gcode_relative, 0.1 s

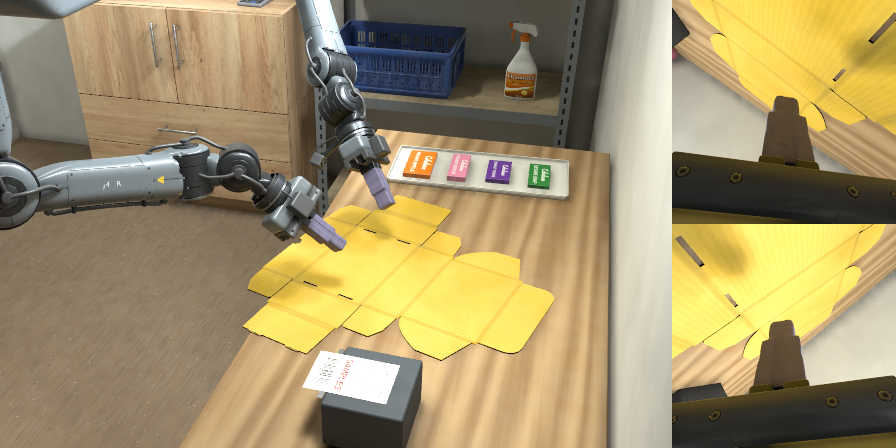R 472 -28 92, 72 17 -68, 24 85 47, 0. L 517 131 92, 56 -54 -63, 24 83 -50, 0. Base. Camera 806 -1051 784, -26 81 -52, 95 30 -2

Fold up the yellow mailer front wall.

T1 G91 G1 X0.0 Y0.0 Z-8.6 A0.0 B0.0 C0.0 S0.4
T2 G91 G1 X-0.1 Y-0.4 Z-8.6 A0.0 B0.0 C0.0 S1.2
